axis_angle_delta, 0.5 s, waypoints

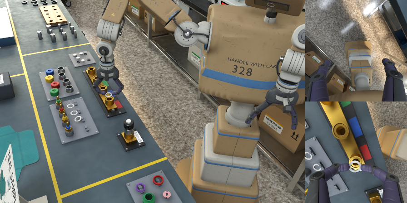R 81 -589 65, 0 -1 -100, -16 99 -1, 24, tips 0 -23 130, 0 18 131. L 282 31 192, 0 0 -100, 0 -100 0, 126, tips 0 75 146, 0 -74 147. Base. Camera 1032 -276 828, -77 -10 -63, -16 99 4

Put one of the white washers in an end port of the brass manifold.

right position: 0.0 0.2 -1.6; rotation: 0.95 -0.31 0.07 0.5; gripper: 0.9; thumb: 0.0 0.3 -0.1; index: 0.0 -0.6 -0.2
left position: 0.0 0.0 0.0
base: 0.0 0.0 0.0
